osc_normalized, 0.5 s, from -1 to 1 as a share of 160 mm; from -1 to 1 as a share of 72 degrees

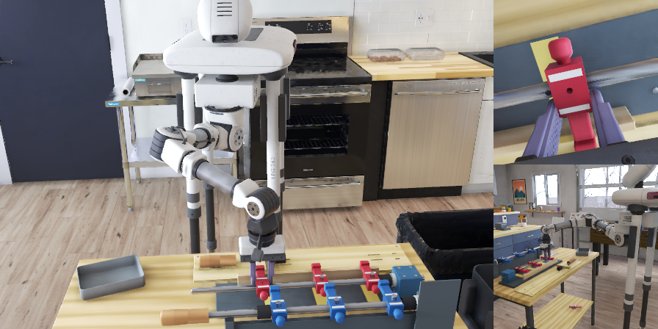R 784 184 880, -3 -1 -100, 21 -98 1, 31. Base. Camera 1898 308 1670, -91 -13 -39, -13 99 -2

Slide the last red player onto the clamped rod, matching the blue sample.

[-0.028, 0.104, -0.004, -0.001, -0.019, -0.001, 0.62, 0.000, 0.000, 0.000]
